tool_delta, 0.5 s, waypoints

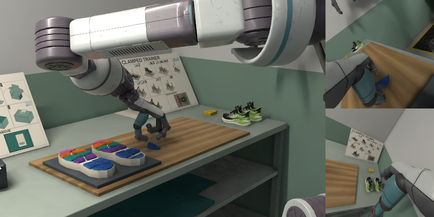R 388 205 1727, 0 100 0, -31 0 95, 119, tips 21 -14 152, 30 130 154, 6 130 155. L -38 499 1523, 0 100 0, -87 0 -49, 18, tips 24 -32 133, 26 -85 136, 9 -54 93. Base. Camera 539, 0 24 97, 100 0 0

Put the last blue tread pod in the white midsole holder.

R500500501 L499500518500500500498t500498500i500502499m500500500 B500500500
